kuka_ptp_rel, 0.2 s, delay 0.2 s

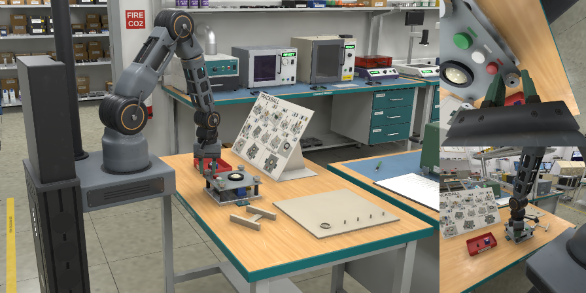R joints -11 31 133 1 15 -48, 376 63 86, 1 0 -100, -86 52 0, 32. Torso joints 555. Base. Camera -352 -1328 666, 47 83 -30, 87 -49 0

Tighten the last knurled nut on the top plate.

PTP_REL {A1 0.27, A2 -0.22, A3 0.48, A4 1.13, A5 -0.68, A6 -1.96}
GRIP(15.1)
